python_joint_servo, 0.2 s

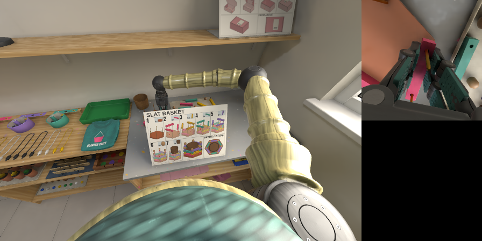R joints 94 38 76 97 -88 -79 -112, 777 -134 53, -1 0 -100, -17 -99 0, 17. Torso joints 589. Base. Head -20 47. Camera 127 -29 657, 64 -23 -73, -34 -94 0
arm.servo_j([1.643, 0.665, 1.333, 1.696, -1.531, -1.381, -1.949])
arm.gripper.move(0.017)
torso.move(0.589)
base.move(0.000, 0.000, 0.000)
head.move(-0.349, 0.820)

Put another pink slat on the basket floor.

arm.servo_j([1.628, 0.661, 1.316, 1.690, -1.548, -1.351, -1.949])
arm.gripper.move(0.000)
torso.move(0.590)
